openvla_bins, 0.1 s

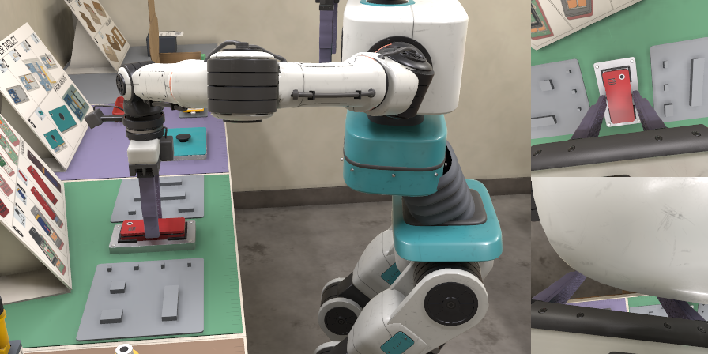R 133 -258 1319, 1 91 41, -17 41 -90, 128. L -201 80 1115, 1 91 40, -8 -40 91, 56. Base. Camera 1371, -1 -91 -41

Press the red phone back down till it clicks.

128 128 128 128 128 128 255 128 126 127 128 128 128 57 128 128 128
